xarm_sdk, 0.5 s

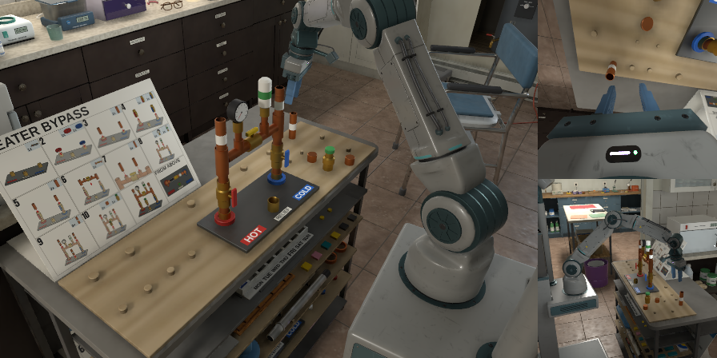R 580 -329 169, 14 3 -99, -16 99 1, 42. Base. Camera 55 705 696, 41 -71 -58, -86 -51 2
arm.set_servo_cartesian([579.6, -328.5, 168.8, 179.5, 8.2, -171.1])
arm.set_gripper_position(322)
base.move(0.0, 0.0, 0.0)

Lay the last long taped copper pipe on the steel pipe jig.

arm.set_servo_cartesian([591.9, -367.5, 119.8, 179.6, 9.7, -185.6])
